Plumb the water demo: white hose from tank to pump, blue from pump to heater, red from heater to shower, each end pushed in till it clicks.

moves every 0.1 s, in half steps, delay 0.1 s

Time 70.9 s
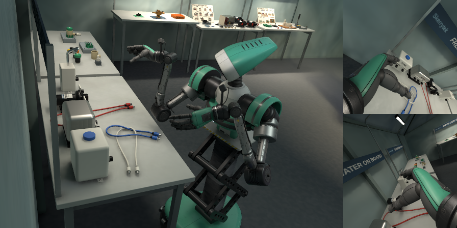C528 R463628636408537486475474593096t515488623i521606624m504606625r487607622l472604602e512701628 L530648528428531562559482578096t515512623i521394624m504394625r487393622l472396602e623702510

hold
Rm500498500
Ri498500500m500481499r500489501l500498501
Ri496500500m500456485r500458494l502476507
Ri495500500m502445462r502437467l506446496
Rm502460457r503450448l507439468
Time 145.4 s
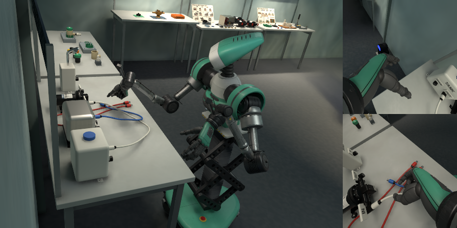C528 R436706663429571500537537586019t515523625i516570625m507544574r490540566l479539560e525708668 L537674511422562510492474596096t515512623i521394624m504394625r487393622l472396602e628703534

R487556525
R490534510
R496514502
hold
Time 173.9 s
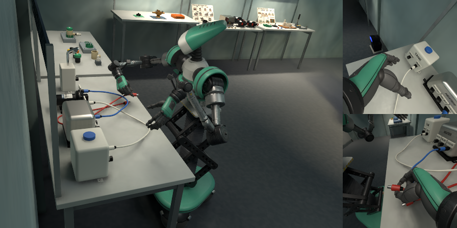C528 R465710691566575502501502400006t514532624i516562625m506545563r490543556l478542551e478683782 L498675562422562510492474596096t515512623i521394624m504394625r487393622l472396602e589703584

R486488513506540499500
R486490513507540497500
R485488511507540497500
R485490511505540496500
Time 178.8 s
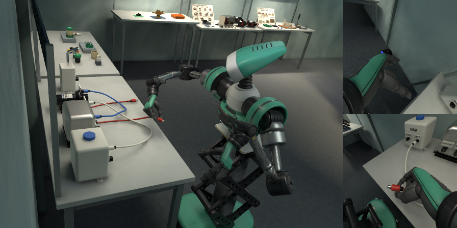C528 R508704610558574465437513423006t515532624i516562625m506545563r490543556l478542551e546670713 L554674478422562510492474596096t515512623i521394624m504394625r487393622l472396602e645703500

R443494497506538499500
R451494498506538499500t502518494i503483494
R456494497506538499500t501517495i502484495
R459496496504538498500t501516495
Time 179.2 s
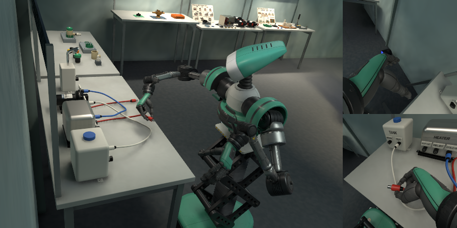C528 R495703609547575453418517445006t515532624i516562625m506545563r490543556l478542551e544670712 L554675478422562510492474596096t515512623i521394624m504394625r487393622l472396602e645703500

R462496496504540498500
R463498497504540498500
R466498496504538498500
R467498494504538498500
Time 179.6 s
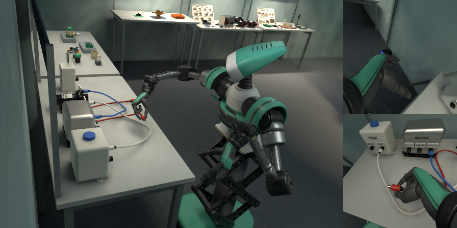C528 R487703608536575445408520467006t515532624i515563625m506545563r490543556l478542551e543671711 L554675478422562510492474596096t515512623i521394624m504394625r487393622l472396602e645703500

R468500493503540495500
R470500491503540495500
R476500493502538497500
R480502494501538498500
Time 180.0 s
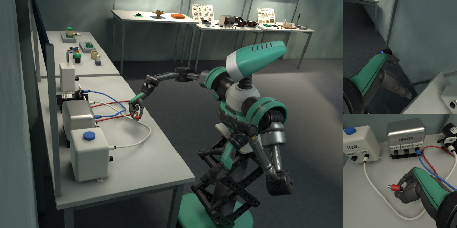C528 R480703606522576439403524495006t515532624i515563625m506545563r490543556l478542551e541673708 L554675478422562510492474596096t515512623i521394624m504394625r487393622l472396602e645703500

R485502494501540498500
R487500494502540497500
R488500492501540498500e481508478
R488502492501538498500
